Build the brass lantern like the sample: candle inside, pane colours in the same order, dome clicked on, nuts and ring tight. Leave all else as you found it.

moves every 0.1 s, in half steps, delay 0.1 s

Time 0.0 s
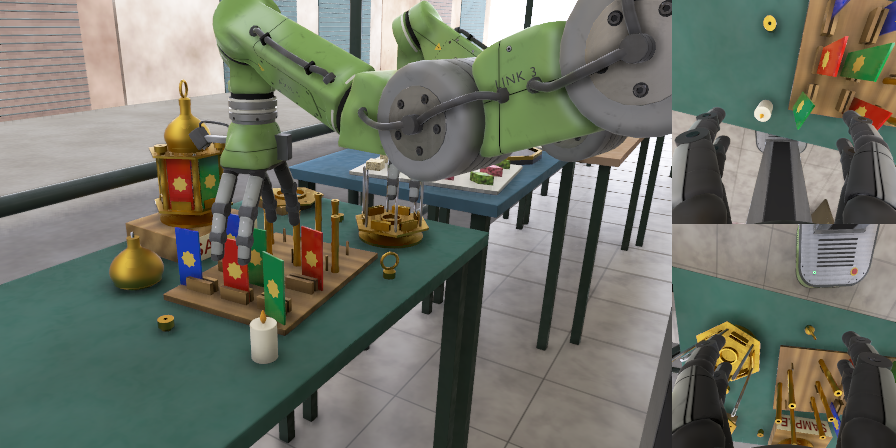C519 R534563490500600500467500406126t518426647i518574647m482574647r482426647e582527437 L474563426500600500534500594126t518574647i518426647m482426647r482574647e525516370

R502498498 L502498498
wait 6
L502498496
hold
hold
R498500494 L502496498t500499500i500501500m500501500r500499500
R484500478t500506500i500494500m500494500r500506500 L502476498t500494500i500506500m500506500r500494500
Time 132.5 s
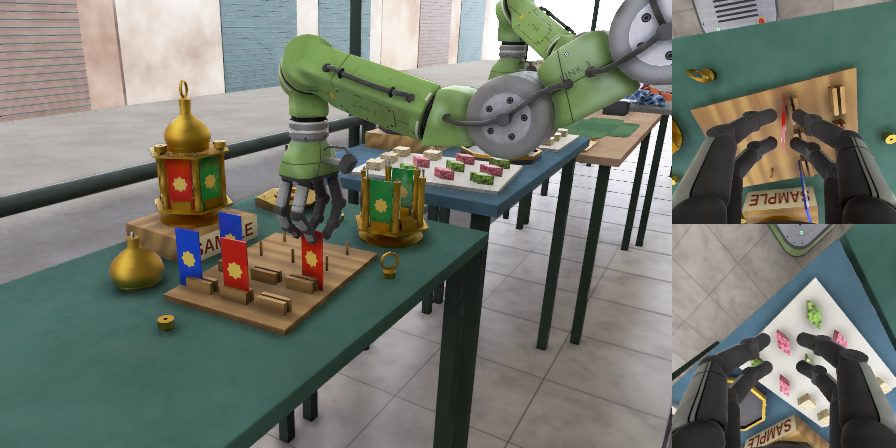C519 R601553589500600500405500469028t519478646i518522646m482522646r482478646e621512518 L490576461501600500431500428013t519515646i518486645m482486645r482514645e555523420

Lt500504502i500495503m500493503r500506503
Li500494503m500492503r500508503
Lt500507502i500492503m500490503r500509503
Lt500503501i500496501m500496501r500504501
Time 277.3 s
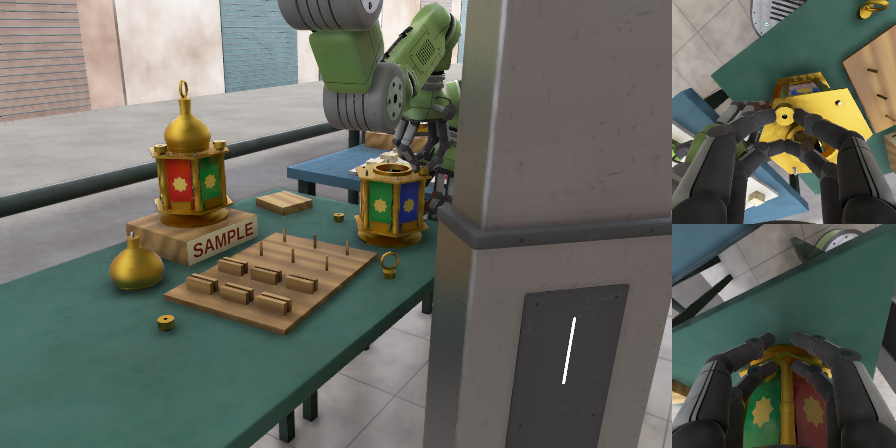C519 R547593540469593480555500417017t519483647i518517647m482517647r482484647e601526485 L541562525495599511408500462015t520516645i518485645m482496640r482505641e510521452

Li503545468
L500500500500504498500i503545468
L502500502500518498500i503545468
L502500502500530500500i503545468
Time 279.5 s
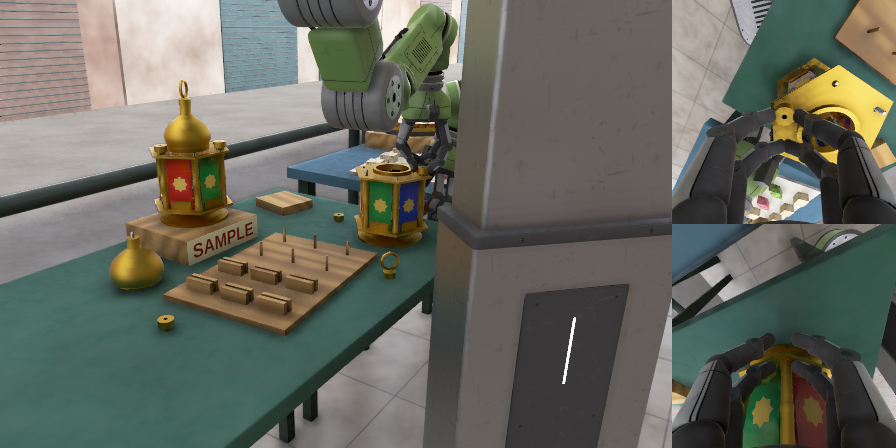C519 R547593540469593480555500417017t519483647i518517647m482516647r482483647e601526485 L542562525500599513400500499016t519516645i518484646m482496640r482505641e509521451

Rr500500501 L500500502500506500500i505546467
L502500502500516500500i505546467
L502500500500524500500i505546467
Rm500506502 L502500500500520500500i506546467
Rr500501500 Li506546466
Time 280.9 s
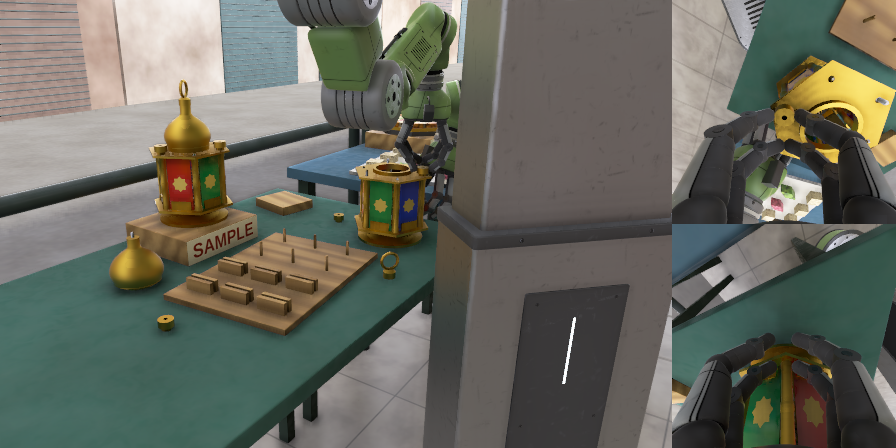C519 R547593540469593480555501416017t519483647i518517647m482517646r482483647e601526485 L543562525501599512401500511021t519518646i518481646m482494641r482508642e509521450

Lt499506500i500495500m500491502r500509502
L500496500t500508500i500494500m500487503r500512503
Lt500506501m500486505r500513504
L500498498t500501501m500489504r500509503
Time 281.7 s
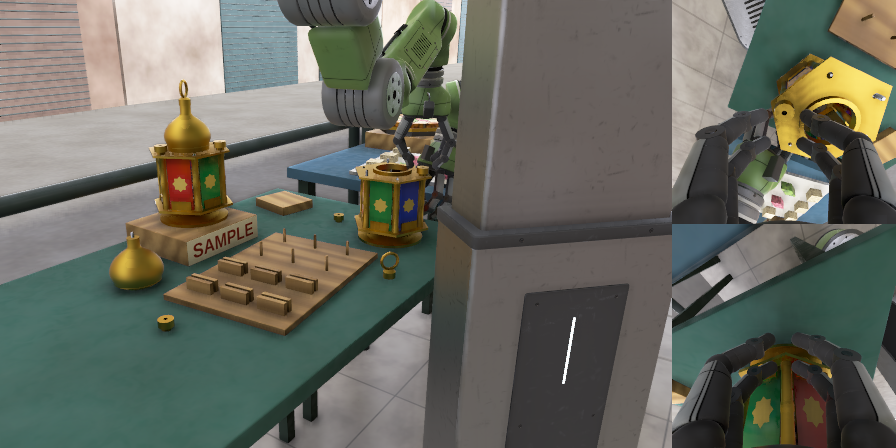C519 R547593540469593480555500417017t519483647i518517647m482516646r482484646e601526485 L543560525501599512401500511034t518525647i518475646m482476646r482524646e510520451

Rr500499501 L484456512500504500500m500499500
L466464528500518500500
L448482542500534500500
L440494548500550500500
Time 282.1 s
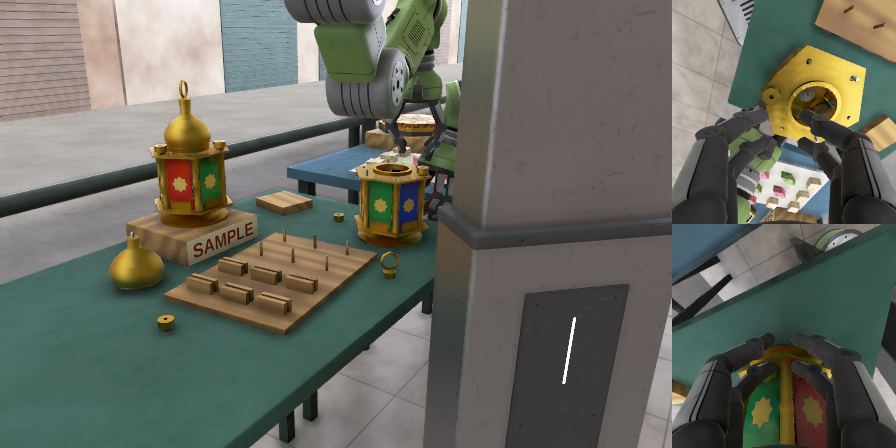C519 R547593540469593480555500417017t519483647i518517647m482516646r482484646e601526485 L538553529503599512402500520034t518525647i518475646m482475646r482525646e511517453

L440500548500562500500
Rm500506503 L440502546500566502500
L440502544502568502500
R502512496 L438502544502568500500
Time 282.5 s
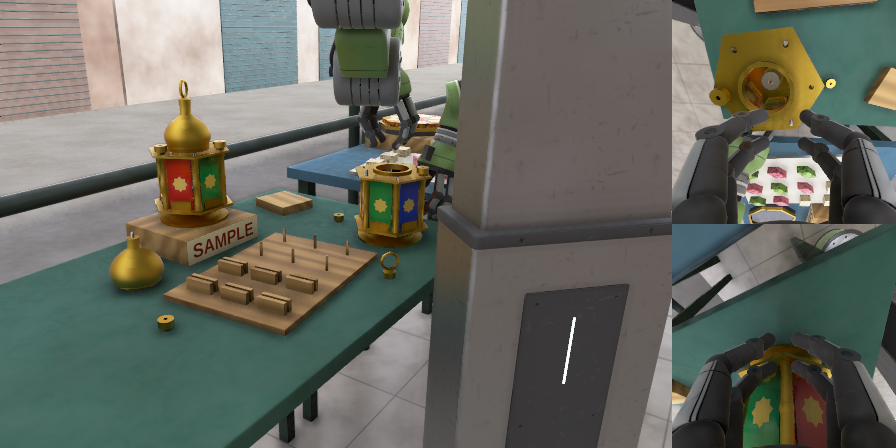C519 R547593540469593480555500417017t519483647i518517647m482516647r482484646e601526485 L525553539508599509420501560034t518525647i518475646m482475646r482525646e511514459

L438504544502568500500
L438508542502568500500
L442518538502568502500
L450538530502568502500
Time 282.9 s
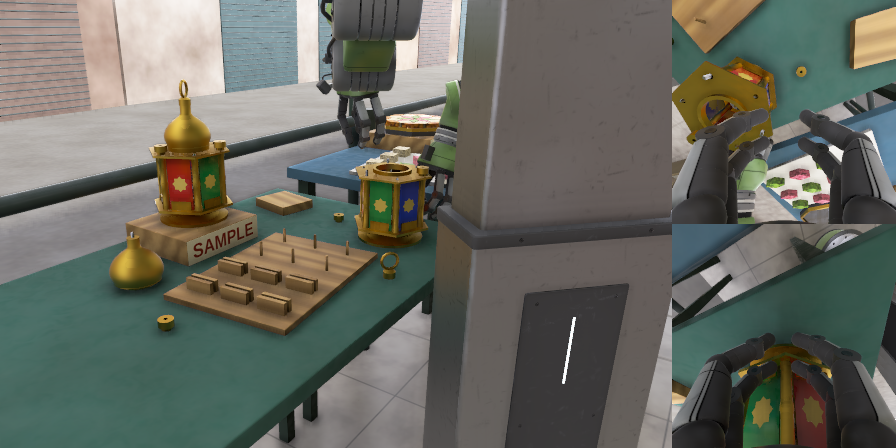C519 R547593540469593480555500417017t519483647i518517647m482516647r482484646e601526485 L512555548512599504459501591034t518525647i518475646m482475646r482525646e510509469

L464558520502568502500
L480572506502568502500
Rm500506503 L492580496502566500500
L498582490502564500500
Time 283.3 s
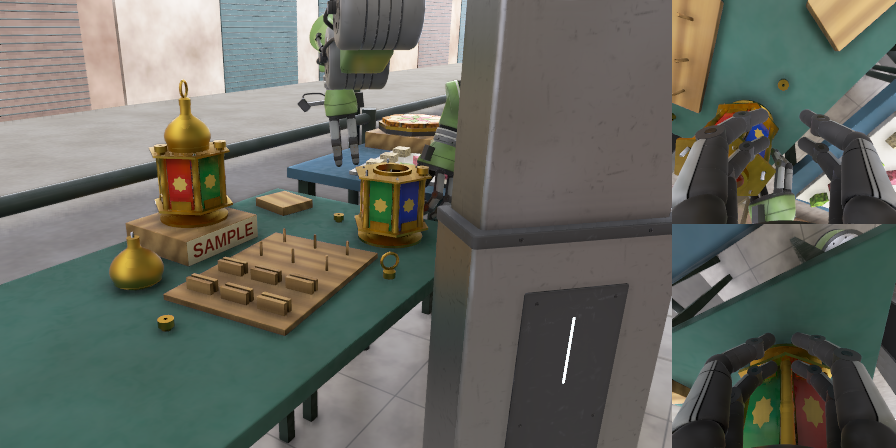C519 R547593540469593480555500417017t519483647i518517647m482516647r482484646e601526485 L505568551512599498508501600034t518525647i518475646m482475646r482525646e507509476

L500578490502560500500
Rr500498501 L500568492502546500500
Rm500507503 L498556494502530500500
L500540496502514500500
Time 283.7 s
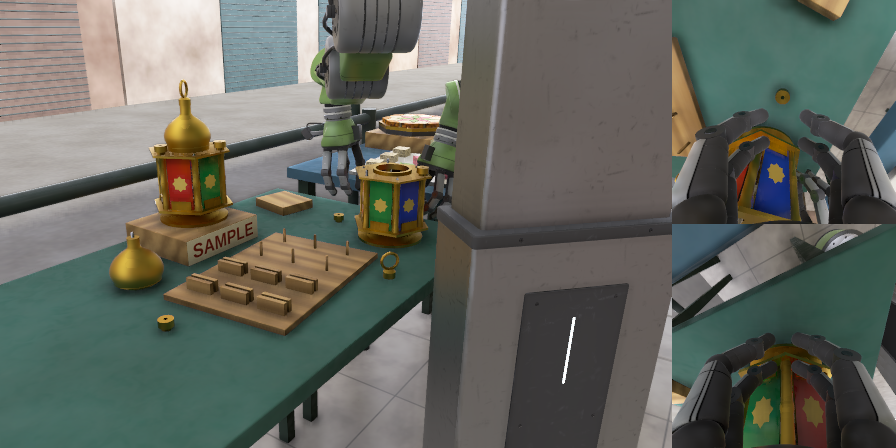C519 R547593540469593480555500417017t519483647i518517647m482516647r482484646e601526485 L505584549511599494545501589034t518525647i518475646m482475646r482525646e507513477

L500528498
L500516500
L500510498
Rm500507502
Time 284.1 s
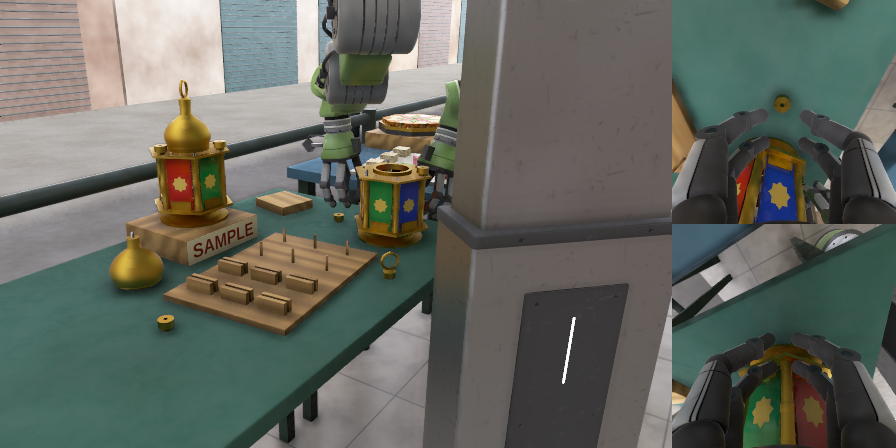C519 R547593540469593480555500417017t519483647i518517647m482517647r482484646e601526485 L505589549511599494548500588034t518525647i518475646m482475646r482525646e507516477

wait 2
Rr500497501
Rm500506503
hold
L502498498
hold
Rm500506503
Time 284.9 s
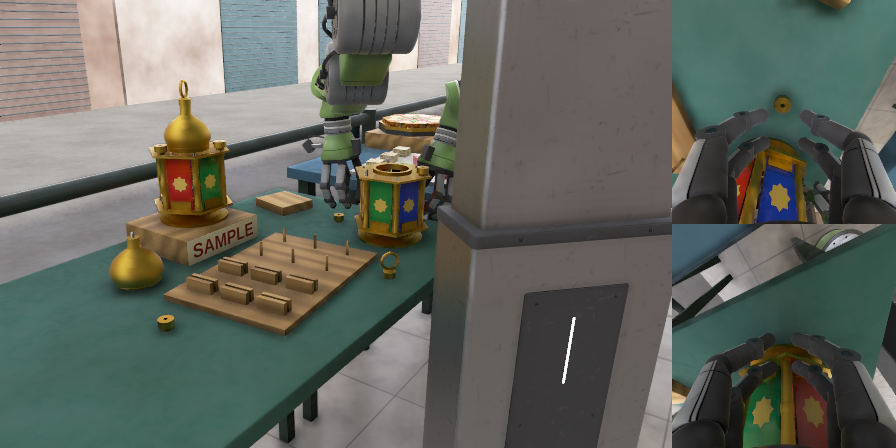C519 R547593540469593480555500417017t519483647i518517647m482517646r482484646e601526485 L505589549511599494548500588034t518525647i518475646m482475646r482525646e507516477

Rr500496502
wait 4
L498518496500512500500
L496534492500522502500
Rm500506503 L498536494502518502500
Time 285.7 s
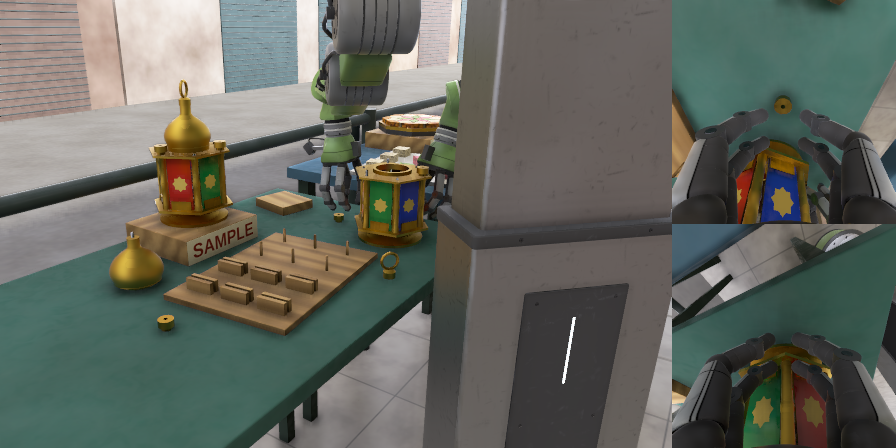C519 R547593540469593480555500417017t519483647i518517647m482517647r482484647e601526485 L504592548510599493553500585034t518525647i518475646m482475646r482525646e507516477

Rr500495501 L500530498502506500500
L500522498
L500514498
hold
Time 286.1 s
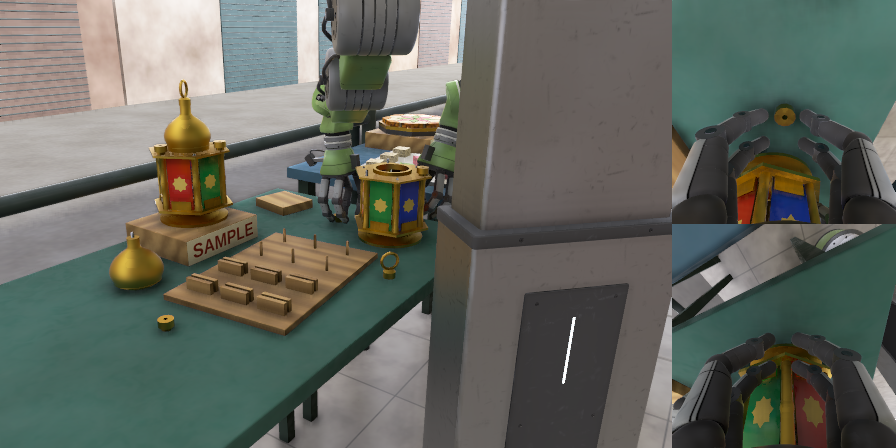C519 R547593540469593480555500417017t519483647i518517647m482517647r482482647e601526485 L504598548510599493557500582034t518525647i518475646m482475646r482525646e507518478

hold
Rr500500501 Le498486506
hold
Rr500501500
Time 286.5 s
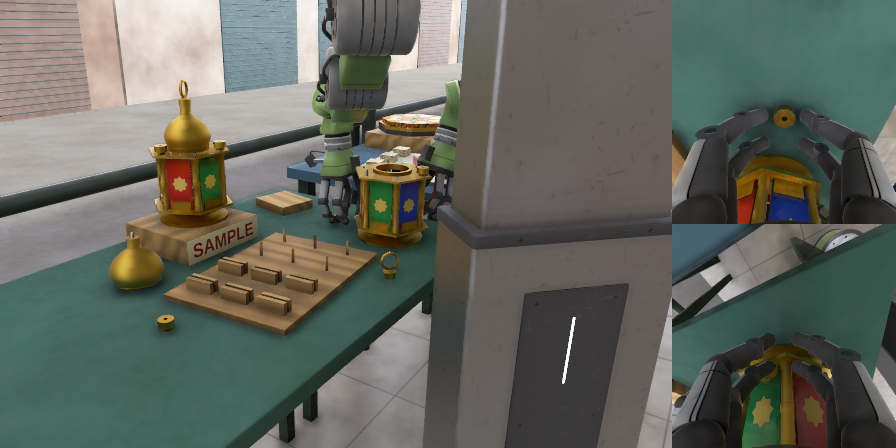C519 R547593540469593480555500417017t519483647i518517647m482517647r482480647e601526485 L504598548510599493557500582034t518525647i518475646m482475646r482525646e507518478

Rr500501500 Lt500497500i500502500m500503500r500498500
Rr500502500 Lt500495500i500504500m500505500r500496500
Rr500502499 Lt500495500
Rr500503499 Lt500495500i500504500m500505500r500496500
Rm500505502 Lt500495500i500504500m500505500r500496500
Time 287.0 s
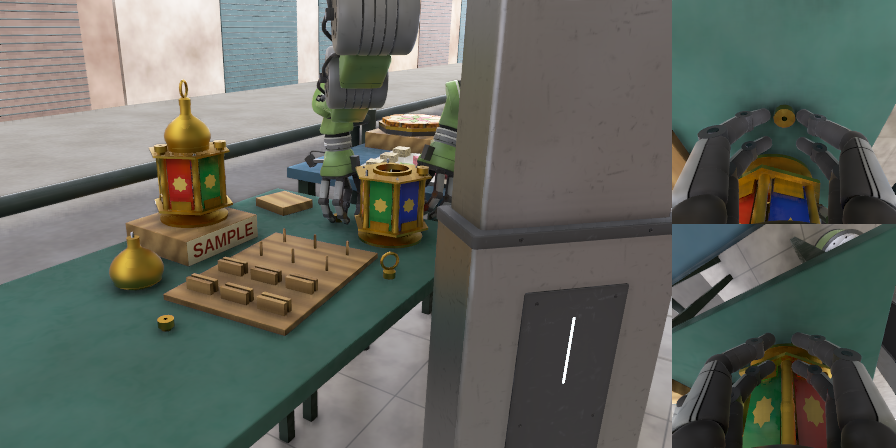C519 R547593540469593480555500417017t519483647i518517647m482517647r482481648e601526485 L504598548510599493557500582027t518520647i518478646m482479646r482522646e507517478

Lt500495500m500505500r500496500
Lt500495500i500504500m500505500r500496500
Lt500500499i500499500m500505500r500496500
Lt500501499i500499500m500505500r500496500
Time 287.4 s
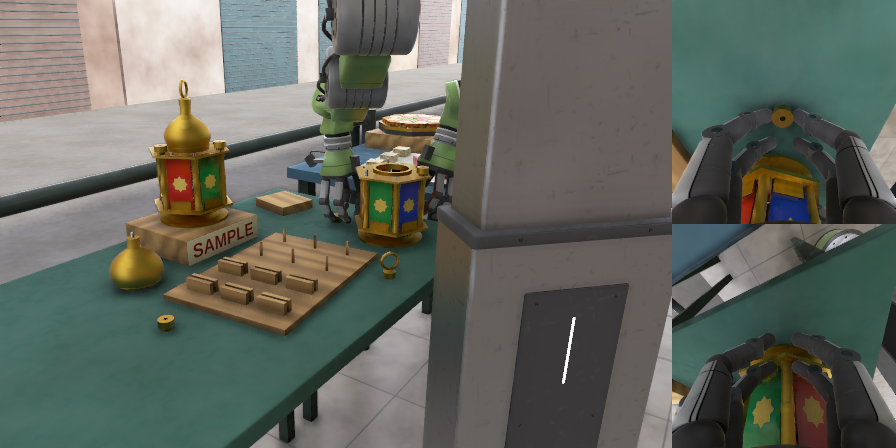C519 R547593540469593480555500417017t519483647i518517647m482517647r482483647e601526485 L504598548510599493557500582020t518516647i518480646m482484647r482518646e507517478

Lm500505500r500496500
Lm500505500r500496500
Lt500501500m500505500r500496500
Lm500505500r500496500
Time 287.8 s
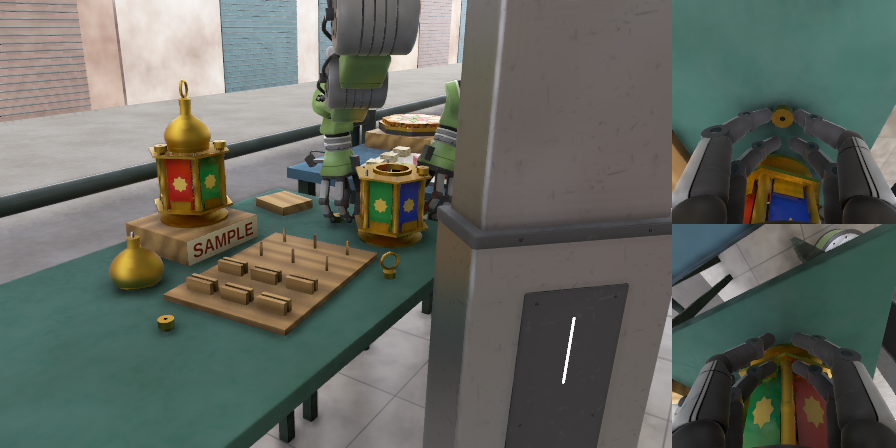C519 R547593540469593480555500417017t519483647i518517647m482517647r482483647e601526485 L504598548510599493557500582022t518517646i518479646m482490647r482514646e507517478

Rr500502500 Lm500505500r500496500
Lm500503500r500496500
Lr500496500
Lr500495500
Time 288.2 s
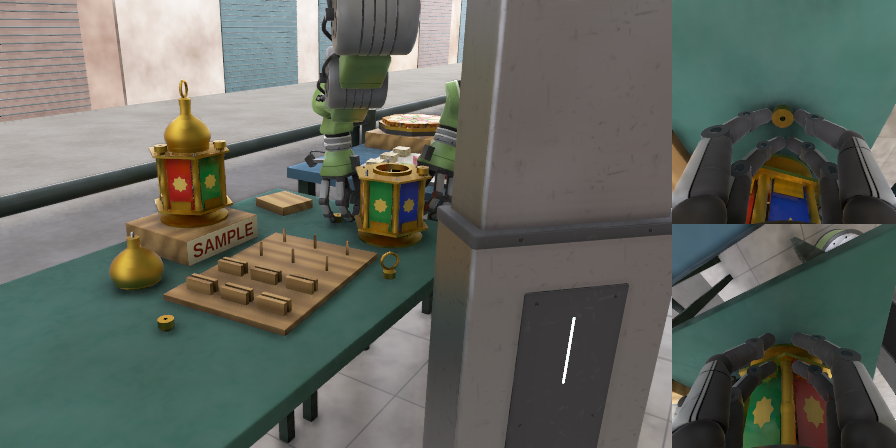C519 R547593540469593480555500417017t519483647i518517647m482517647r482483647e601526485 L504598548510599493557500582023t518518646i518479646m482495647r482509647e507517478

Li500501500m500503499r500498499
Lt500496499i500507498m500508496r500494497
Rm500504503 Lt500499500i500502500m500502499r500497499
Lt500496501r500496500
Rm500504502 Lt500498499i500503499m500505498r500495498
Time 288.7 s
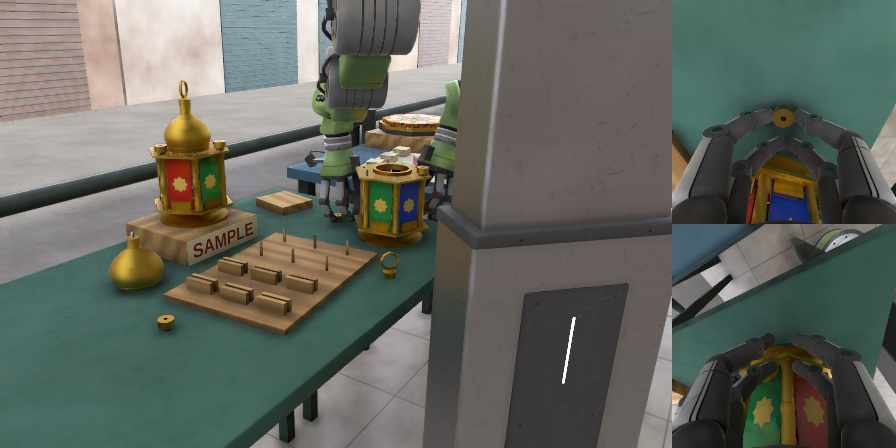C519 R547593540469593480555500417017t519483647i518517647m482517647r482483647e601526485 L504598548510599493557500582020t518517646i518481646m482495647r482508647e507517478

Rm500504502 Lt500495498i500509497m500511495r500491495
Rr500501499 Lt500494497i500513496m500514494r500488494
L500500500m500513494
Lt500493498m500513494
Lt500493497i500510497
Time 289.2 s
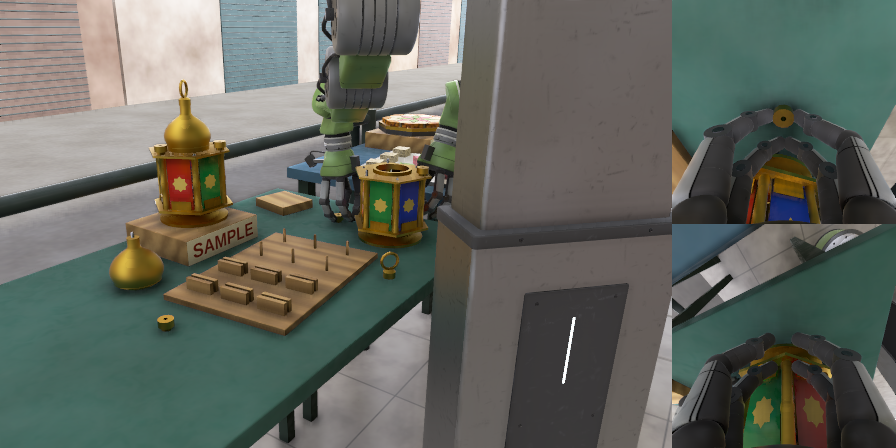C519 R547593540469593480555500417017t519483647i518517647m482517646r482484646e601526485 L504598548510599493557500582018t518516646i518482646m482496647r482507646e507517478

Rr500499501
hold
hold
L500476498t500488495i500518493m500520489r500481490
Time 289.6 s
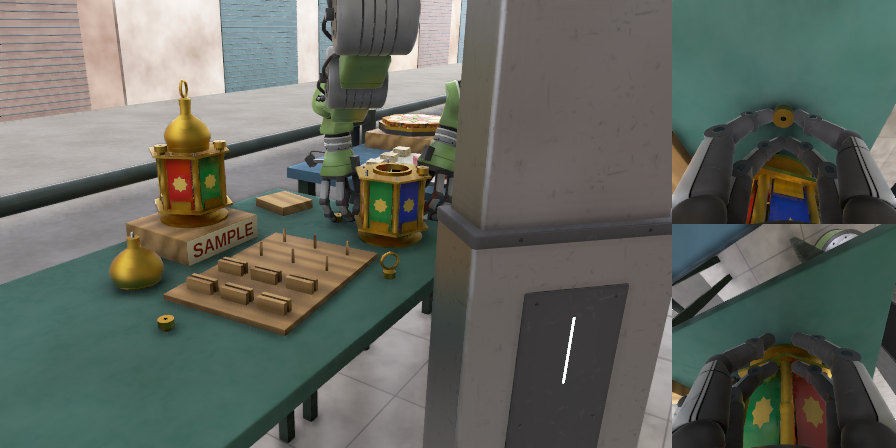C519 R547593540469593480555500417017t519483647i518517647m482516646r482485646e601526485 L504598548510599494557500582017t518516646i518482646m482496647r482507646e507517478

Rr500498501 L500452500500496500500t500481491i500527487m500528482r500472483
L502448502500476500500i500528487m500529482
L504458504500452500500r500472483
Rr500497501 L504466506498438500500
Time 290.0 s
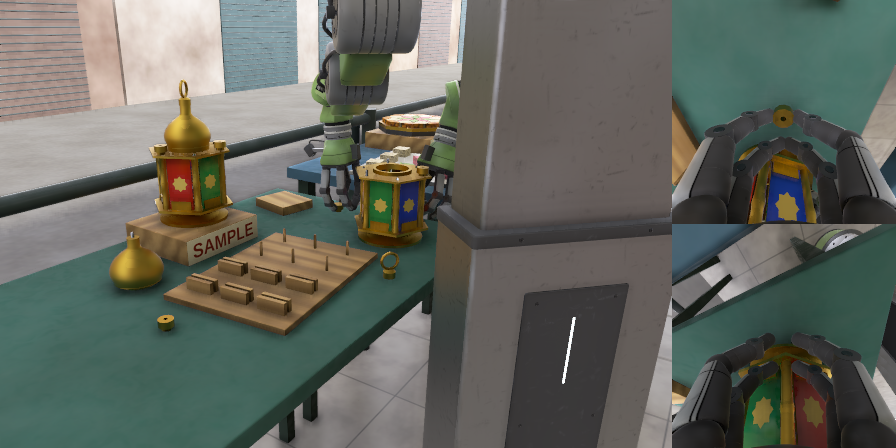C519 R547593540469593480555500417017t519483647i518517647m482516646r482485646e601526485 L504591548510599495551500586016t518515645i518483646m482497646r482507646e507516476

Rm500505503 L502468508498434500500
L502470508500434500500
L500468508500434500500
Rr500496501 L498468510500432500500
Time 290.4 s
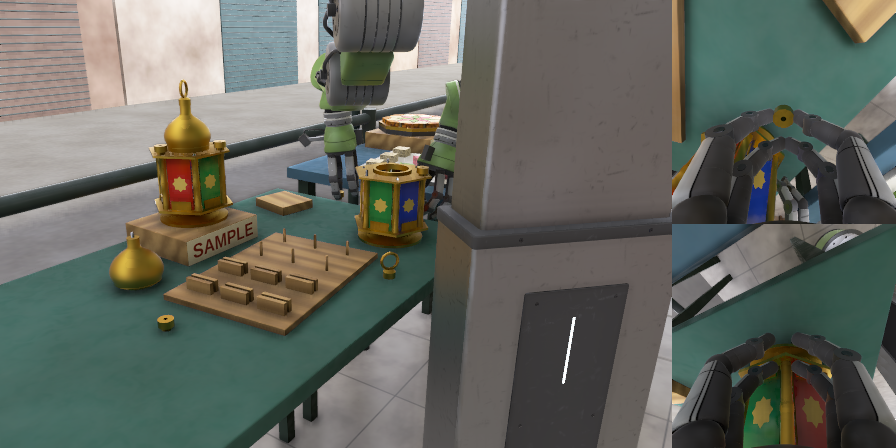C519 R547593540469593480555500417017t519483647i518517647m482516646r482485646e601526485 L505584550511599500506500600016t518515646i518483646m482497646r482507646e508516474

L498468508498432500500
L498470508498434500500
L498468508500434500500
L496468508500432500500
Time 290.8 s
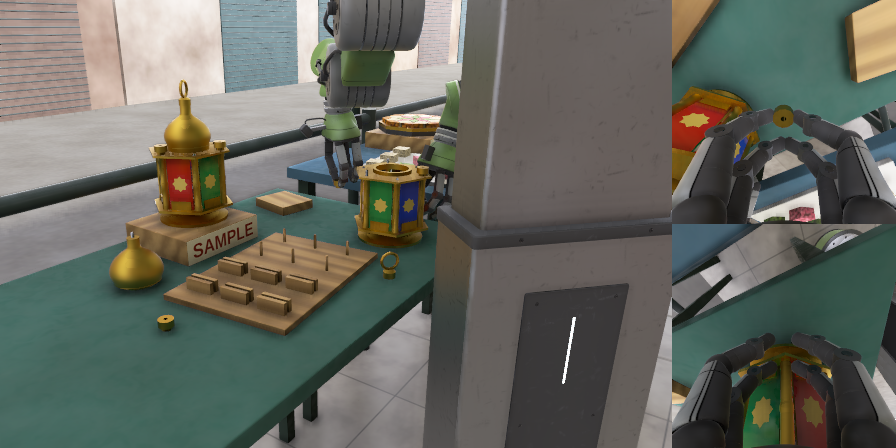C519 R547593540469593480555500417017t519483647i518517647m482516646r482484646e601526485 L505577552510599505458500591016t518515646i518483646m482497646r482507646e508516473

L494468506500432500500
Rm500506503 L492470504500434500500
L494470504500434500500
L494470504500434500500
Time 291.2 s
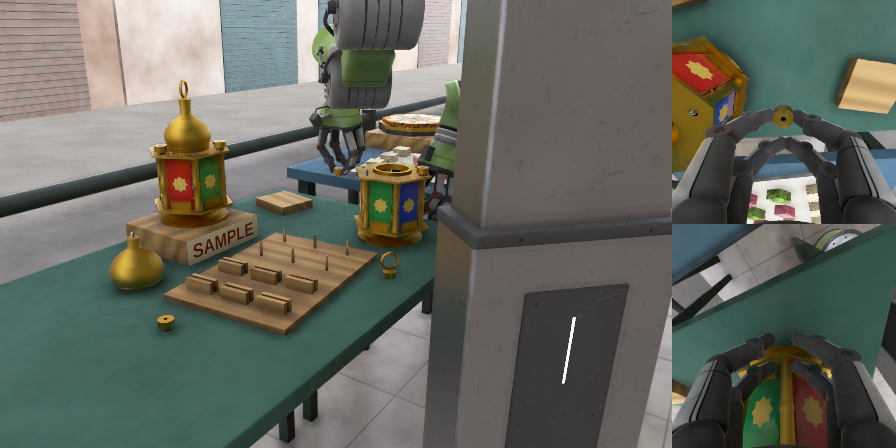C519 R547593540469593480555500417017t519483647i518517647m482516647r482483646e601526485 L503570554507599510420499560016t518515646i518483646m482497646r482507646e508517472

L492468504500434500500
L492468502498434500500
Rr500498501 L492470500498432498500
L496470498500432500500
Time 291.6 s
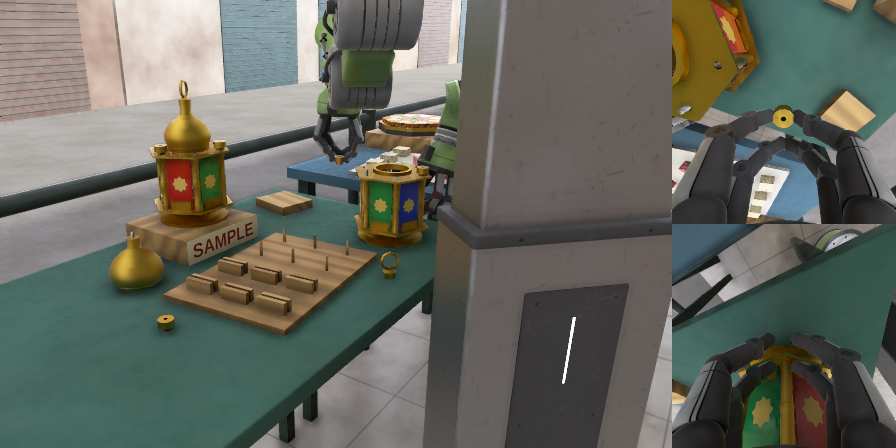C519 R547593540469593480555500417017t519483647i518517647m482516647r482482647e601526485 L501564555501599512401499515016t518515646i518483646m482497646r482507646e508516472

Rm500506503r500499501 L498470496500434500500
L504470494500434500500
L508474492500434500500
Rr500500501 L512478490500432500500
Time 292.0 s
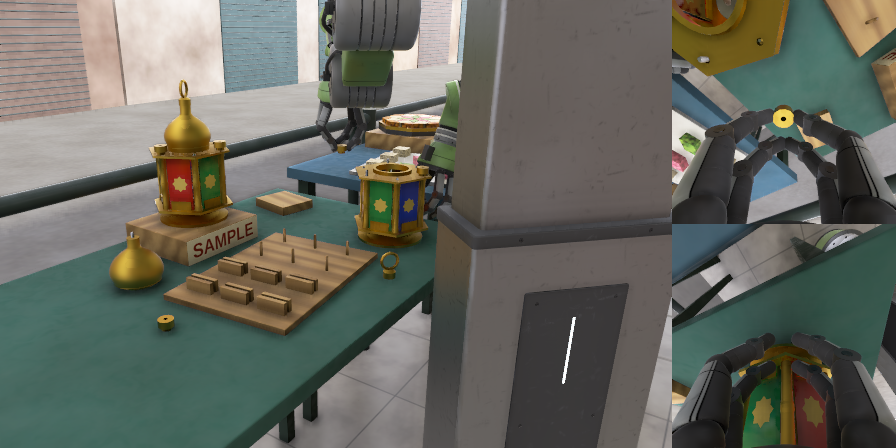C519 R547593540469593480555500417017t519483647i518517647m482517647r482482647e601526485 L501558554496599512406500466016t518515646i518483646m482497646r482507646e509516473

L518484488498432500500
L522490486498434500500
Rm500506502r500500499 L524494484500434500500
Rr500500499 L524498482500434500500
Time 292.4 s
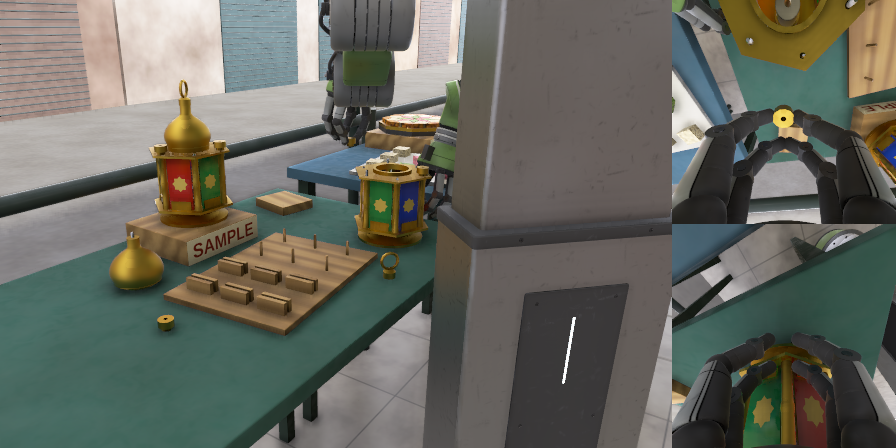C519 R547593540469593480555500417017t519483647i518517647m482517647r482483647e601526485 L504554552491599508434500425016t518515646i518483646m482497646r482507646e510516474

L524500482500434500500
Rr500501500 L526500482500432498500
L528500482498432498500
L530502482498434500500
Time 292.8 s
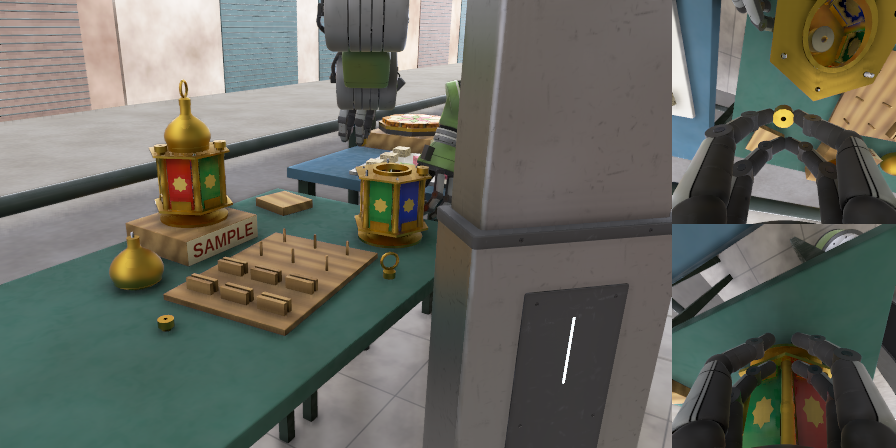C519 R547593540469593480555500417017t519483647i518517647m482517646r482482647e601526485 L509554548488599503477500403016t518515646i518483646m482497646r482507646e512517473

L530502482500434500500
Rm500505503r500501500 L532502482500434500500
L532502482500436500500
L534504482498442500500
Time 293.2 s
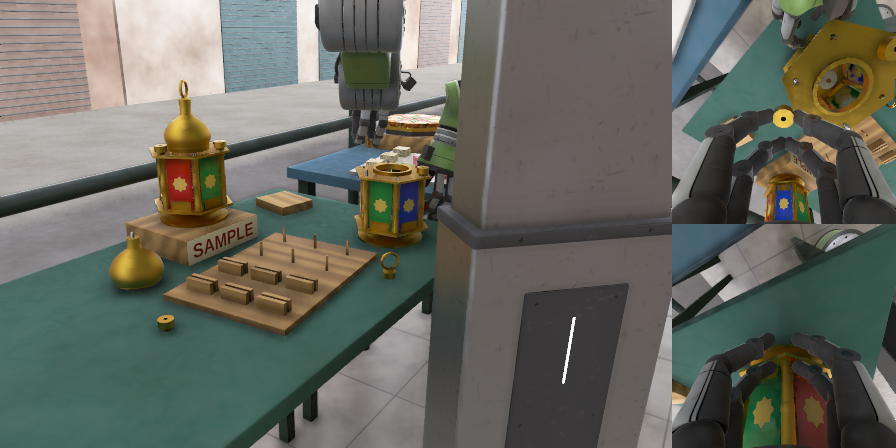C519 R547593540469593480555500417017t519483647i518517647m482517646r482483647e601526485 L516554544488599497526500404016t518515646i518483646m482497646r482507646e513517474

Rr500502500 L534506484500452498500
L526512488500472498500
L516516494
L506514498
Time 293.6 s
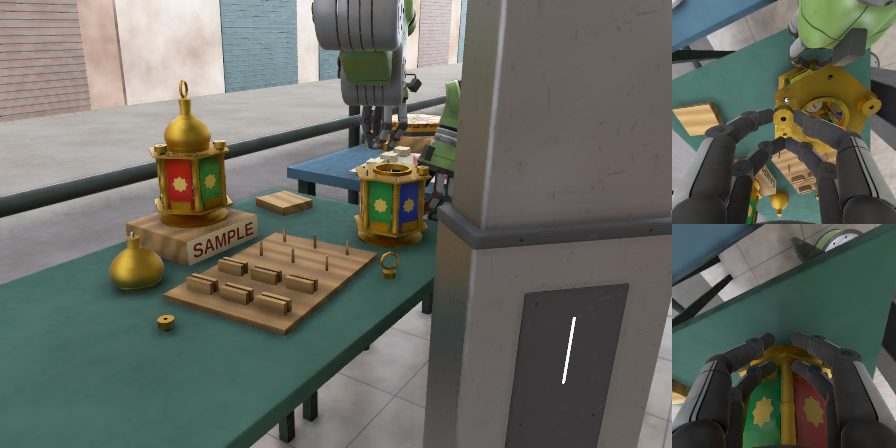C519 R547593540469593480555500417017t519483647i518517647m482517647r482483647e601526485 L523556541490599493557500418016t518515646i518483646m482497646r482507646e514516473

L502510498500500500500
hold
hold
hold
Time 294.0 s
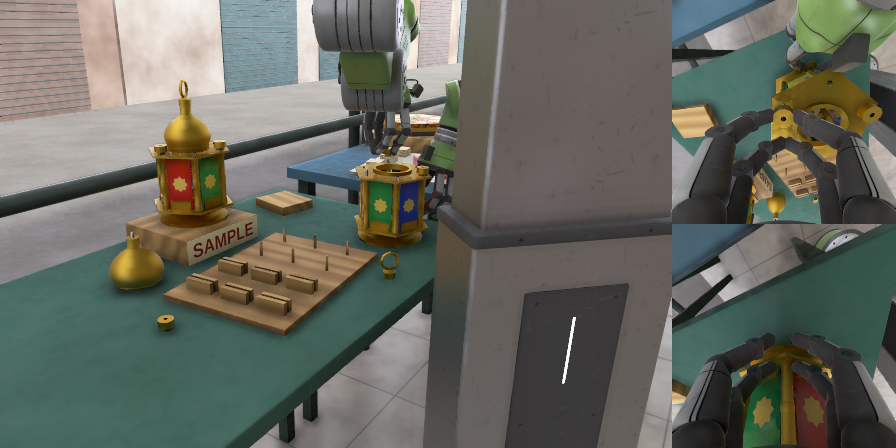C519 R547593540469593480555500417017t519483647i518517647m482517647r482483647e601526485 L524558541490599493558500418016t518515646i518483646m482497646r482507646e515518473

Rr500502499
Rm500505502
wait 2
Rr500499501
hold
L500500500
Rm500505503 L498502500
Rr500498501 L498504500
L500506498
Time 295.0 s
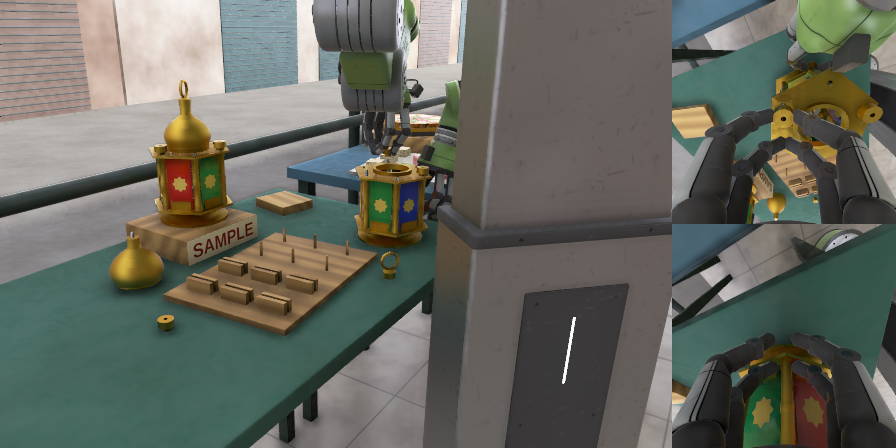C519 R547593540469593480555500417017t519483647i518517647m482517646r482485646e601526485 L523559541490599493557500418016t518515646i518483646m482497646r482507646e515518473

Rr500497501 L500508498
L500510498
L500512500
L500512500
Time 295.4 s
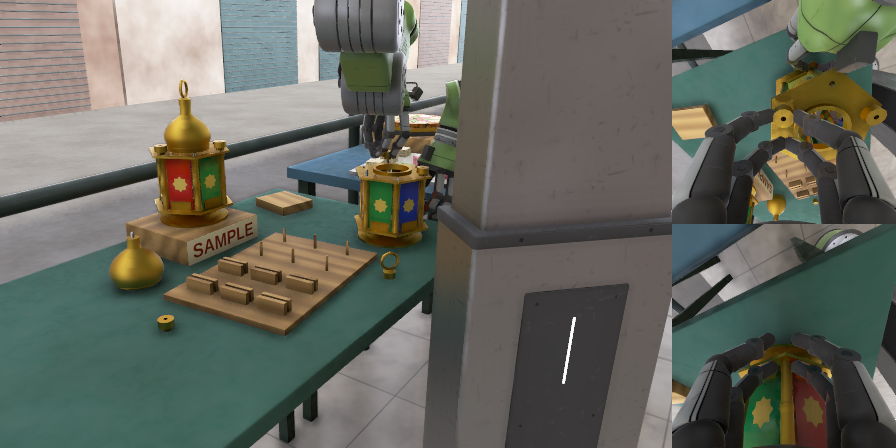C519 R547593540469593480555500417017t519483647i518517647m482516646r482485646e601526485 L523560541490599493557500418016t518515646i518483646m482497646r482507646e515519473

Rm500506503r500497501 L500510500
L500508500
Rr500496501 Le498488492
L500500500
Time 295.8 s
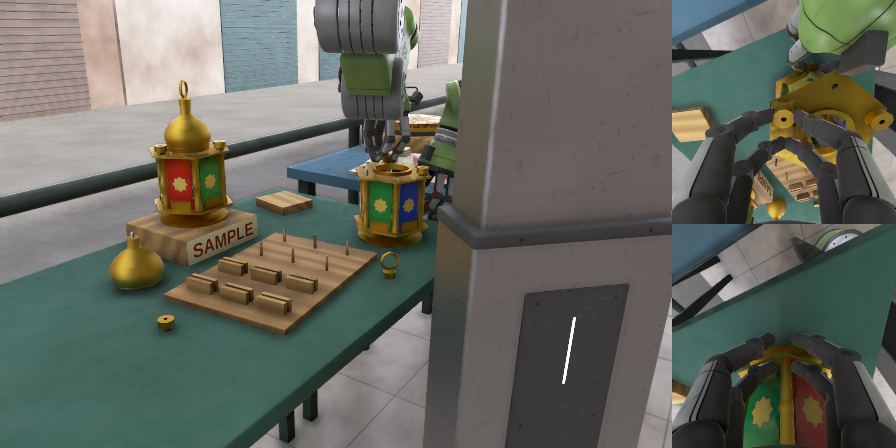C519 R547593540469593480555500417017t519483647i518517647m482516647r482484646e601526485 L524562541490599493557500418016t518515646i518483646m482497646r482507646e515521473

L498500500
Rm500507503
hold
hold
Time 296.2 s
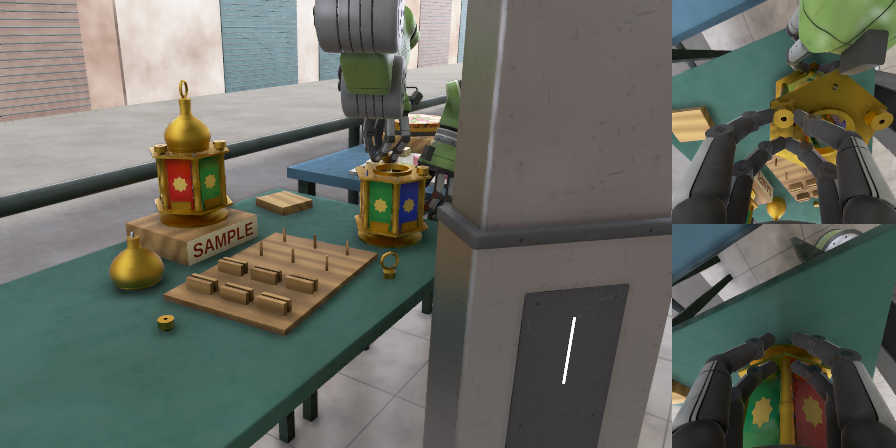C519 R547593540469593480555500417017t519483647i518517647m482516647r482483646e601526485 L524562541490599493557500418016t518515646i518483646m482497646r482507646e515520473

hold
L496500502500528500500
Rm500508503 L496500506500560500500
L496500510502586500500
L496500512502604500500
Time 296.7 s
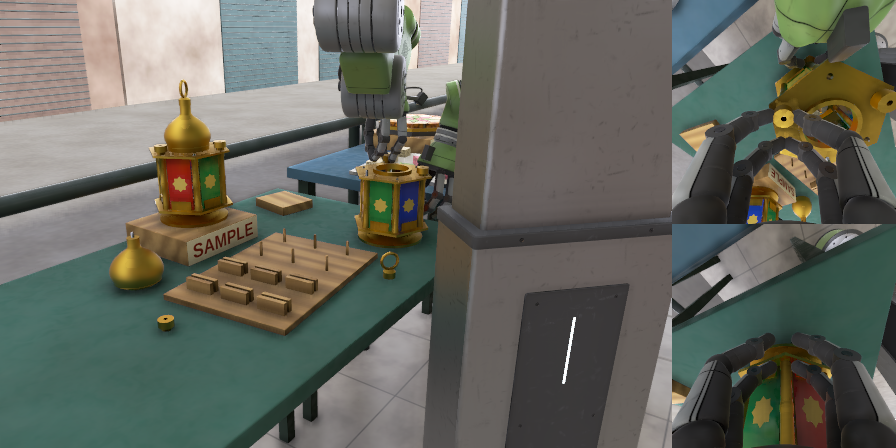C519 R547593540469593480555500417017t519483647i518517647m482516647r482483646e601526485 L523562542489599496532500405016t518515646i518483646m482497646r482507646e515520472

L498500514500614500500
L502500514500616500500
L504500512500616500500
Rr500499501 L506500510502616500500
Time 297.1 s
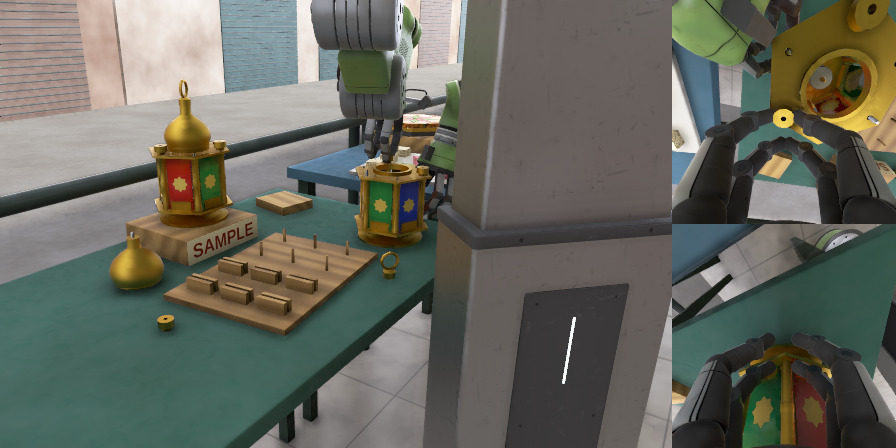C519 R547593540469593480555500417017t519483647i518517647m482517647r482482647e601526485 L523562545490599506452500413016t518515646i518483646m482497646r482507646e514520469

L510500508502616500500
Rr500500501 L512500506500614500500
Rr500501500 L512500502500614500500
L512500500500616500500
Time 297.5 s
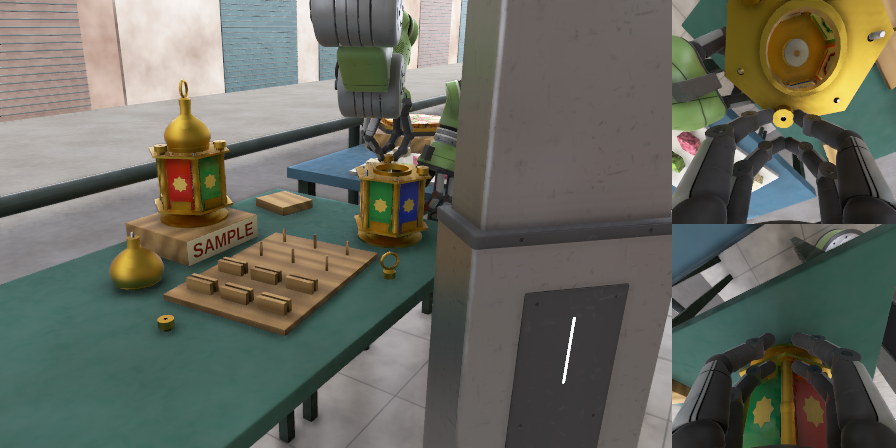C519 R547593540469593480555500417017t519483647i518517647m482517647r482482647e601526485 L526562548497599511402500478016t518515645i518483646m482497646r482507646e513519467

L512500496502616500500
L512500492502616500500
Rm500507502 L510500490500616500500
Rr500501499 L508500488500616500500
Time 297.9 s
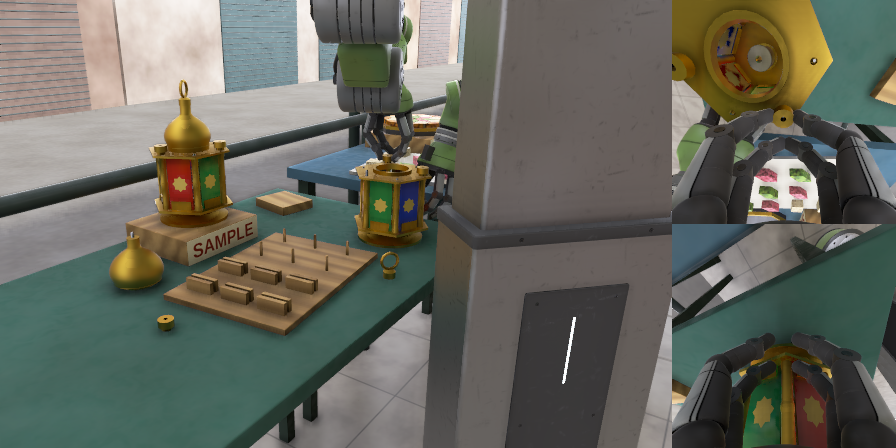C519 R547593540469593480555500416017t519483647i518517647m482517647r482482647e601526485 L529562547507599510419500559016t518515645i518483646m482497646r482507646e513517466

L506500486500616500500
L504500484500616500500
Rm500506503r500502500 L500500484500616500500
L496500484500616500500
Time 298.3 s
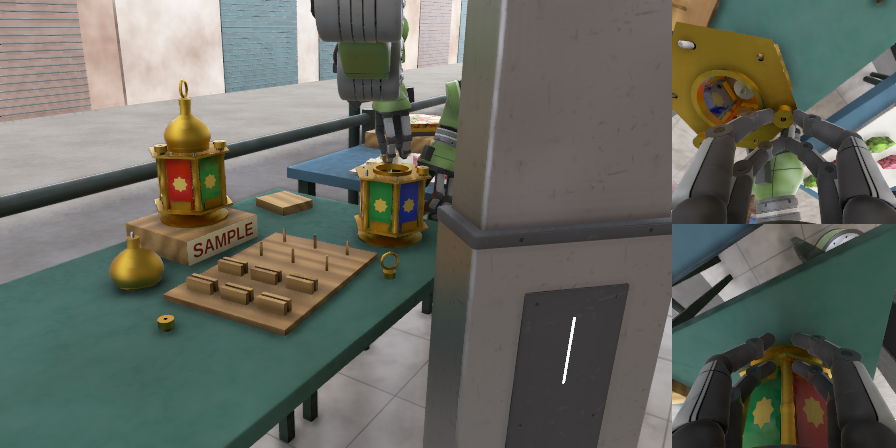C519 R547593540469593480555500416017t519483647i518517647m482517646r482482646e601526485 L531562544512599501492500600016t518515645i518483646m482497646r482507646e513513468

R504512496 L494500484502614500500
Re502510498 L492500486502614500500e502482510
Rr500502500 L488500488500616502500e504488512
L486500490500616502500
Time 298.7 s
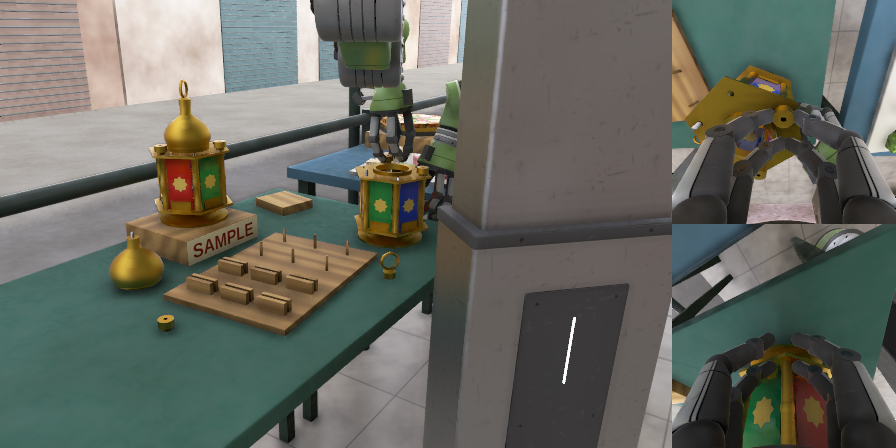C519 R547593540469593480555500416017t519483647i518517647m482517646r482483647e601527485 L530562541509599492569499572016t518515645i518483646m482497646r482507646e513508470

L484500492500616500500e504492508
R504514494r500502499e502504496 L484500496500612500500e502504504
Re500502498 L486500498500596500500e502498502
Rm500506503r500503499 L488500500500574502500e502492500
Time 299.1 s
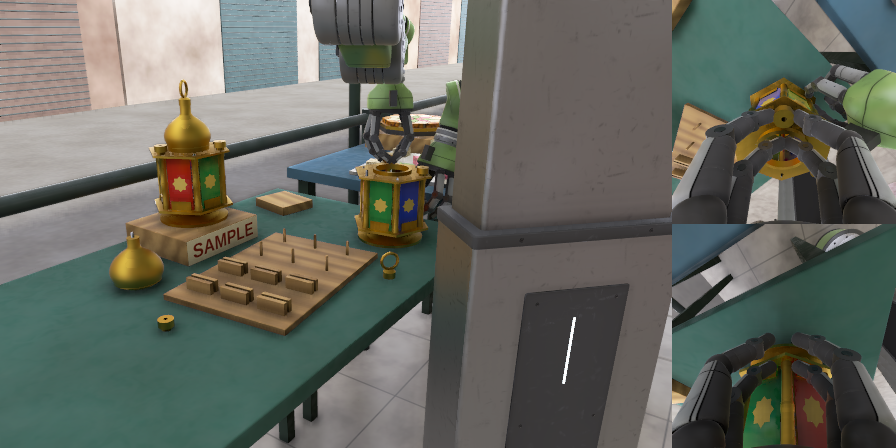C519 R547593540469593480555500416017t519483647i518517647m482517646r482483647e601527485 L527562539500599488600500498016t518515646i518483646m482497646r482507646e514507471

R502514496 L492500500500542502500
Rr500500501 L496500500500516500500
hold
Rr500498500
